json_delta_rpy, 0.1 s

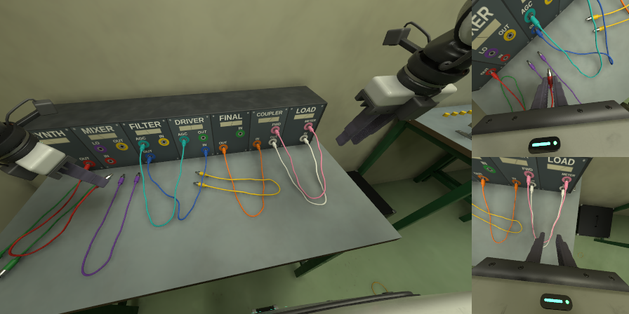R 428 -344 216, 29 0 -96, 0 -100 0, 30. L 457 328 119, 25 -16 -96, -52 -86 1, 13. Base. Head -8 45. Camera 150 -11 471, 70 -9 -71, -13 -99 0

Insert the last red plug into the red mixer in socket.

{"left": {"position": {"x": 14.9, "y": 15.1, "z": -8.4}, "rotation": {"roll": -0.2, "pitch": 0.2, "yaw": 5.6}, "grip": 0.00}}
